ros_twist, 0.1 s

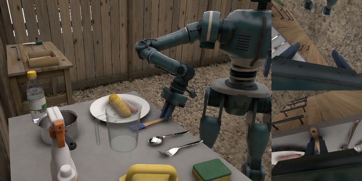R 390 -355 15, 30 -30 -90, 70 72 -1, 16. L 382 45 250, 0 0 -100, 0 100 0, 110. Camera 1201 -253 502, -88 -25 -41, -28 96 1

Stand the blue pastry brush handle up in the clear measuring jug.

right_twist: {linear: {x: 0.030, y: 0.040, z: 0.030}, angular: {x: 0.00, y: 0.00, z: 0.00}}
right_gripper: {position: 0.000}
left_twist: {linear: {x: 0.000, y: 0.000, z: 0.000}, angular: {x: 0.00, y: 0.00, z: 0.00}}
left_gripper: {position: 0.110}
